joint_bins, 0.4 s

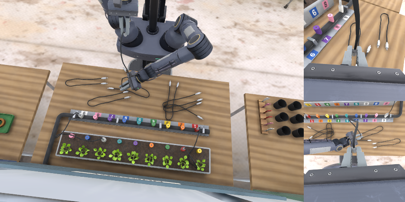R joints -7 2 44 81 -30 96 39, 352 -101 1326, 37 3 -93, 7 -100 0, 11. L joints -6 58 24 115 -19 -20 -38, 437 -144 918, 33 -77 -55, -92 -39 0, 11. Torso joints 542. Base. Camera 891 38 1957, -35 1 -94, -10 99 5

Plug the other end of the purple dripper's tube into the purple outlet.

135 131 121 146 120 95 125 0 113 131 118 99 144 143 135 0 128 128 128 128
